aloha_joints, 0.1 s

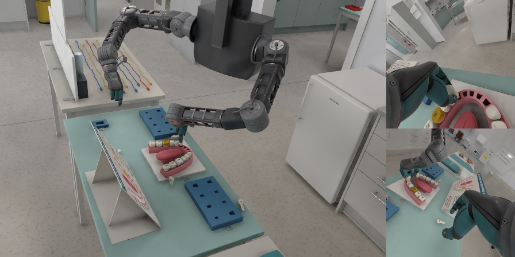R joints -10 85 -6 120 100 -48 -40, 414 -320 238, 0 0 -100, 49 87 0, 28, tips 15 17 124, 15 77 125, 6 44 74, -10 40 65. L joints 63 18 -101 96 -80 69 92, 275 -34 89, 0 0 -100, 94 35 0, 7, tips 15 -31 124, 15 -62 125, 7 -44 63, -10 -42 56. Torso joints 468. Base. Camera 1443 750 1082, -71 -44 -55, -58 81 9
[1.096, 0.314, -1.767, 1.677, -1.404, 1.200, 1.612, 0.08, 0.015, -0.031, 0.124, 0.015, -0.062, 0.125, 0.007, -0.044, 0.063, -0.010, -0.042, 0.056, -0.170, 1.477, -0.099, 2.100, 1.752, -0.843, -0.694, 0.29, 0.015, 0.017, 0.124, 0.015, 0.077, 0.125, 0.006, 0.044, 0.074, -0.010, 0.040, 0.065, 0.468, 0.000, 0.000, 0.000]

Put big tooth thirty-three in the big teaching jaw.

[1.089, 0.310, -1.771, 1.666, -1.409, 1.195, 1.604, 0.00, 0.016, -0.041, 0.121, 0.017, -0.052, 0.122, 0.007, -0.044, 0.063, -0.010, -0.042, 0.056, -0.169, 1.477, -0.099, 2.100, 1.752, -0.843, -0.694, 0.29, 0.015, 0.017, 0.124, 0.015, 0.077, 0.125, 0.007, 0.044, 0.074, -0.010, 0.040, 0.065, 0.468, 0.000, 0.000, 0.000]
